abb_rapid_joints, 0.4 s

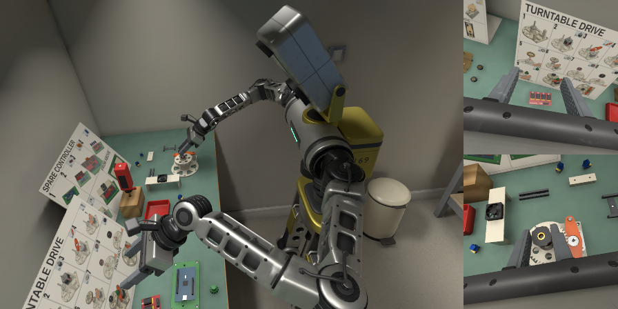R joints 30 71 -44 109 -137 45 38, 517 -349 113, 71 7 -70, 10 -99 1, 30. L joints 92 70 -77 108 -119 68 46, 556 356 327, 75 7 -66, 9 -100 0, 66. Torso joints 483. Base. Camera 330 731 902, -3 -79 -61, -100 8 -6
T_ROB_R: MoveAbsJ [29.6,70.8,-44.0,109.1,-136.8,44.5,38.4], vmax, fine, tool0;
T_ROB_R: g_MoveTo 30.4;
T_ROB_L: MoveAbsJ [91.5,70.5,-76.9,107.7,-119.0,68.0,45.8], vmax, fine, tool0;
T_ROB_L: g_MoveTo 65.9;
Set_torso [483.3];
Set_base [0.0,0.0,0.0];

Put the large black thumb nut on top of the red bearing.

T_ROB_R: MoveAbsJ [28.6,70.6,-44.2,108.1,-137.7,43.2,38.7], vmax, fine, tool0;
T_ROB_R: g_MoveTo 0.0;
